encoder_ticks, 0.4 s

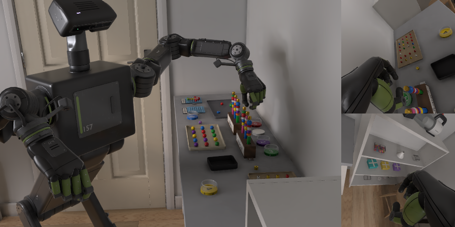R joints 80 80 -55 132 81 -82 43, 389 -285 239, 0 1 -100, 99 16 1, 13, tips 17 27 106, 18 67 107, 7 44 74, -10 40 66, -21 39 60. L joints 66 119 -69 103 128 -60 -51, 286 537 191, 3 2 -100, -87 49 -1, 9, tips 17 -30 106, 18 -64 108, 7 -43 74, -10 -40 66, -22 -39 59. Torso joints 373. Base. Camera 1013 -620 660, -66 67 -34, 72 69 -4
2961,2959,1419,3549,2967,1116,2532,13,17,27,106,18,67,107,7,44,74,-10,40,66,-21,39,60,2802,3399,1268,3220,3505,1361,1463,9,17,-30,106,18,-64,108,7,-43,74,-10,-40,66,-22,-39,59,373,0,0,2048

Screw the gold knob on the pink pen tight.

2961,2960,1419,3549,2967,1116,2532,13,17,27,106,18,67,107,7,44,74,-10,41,65,-21,39,60,2801,3398,1278,3216,3506,1352,1467,9,18,-29,108,18,-66,110,6,-43,76,-10,-41,66,-21,-39,58,373,0,0,2048
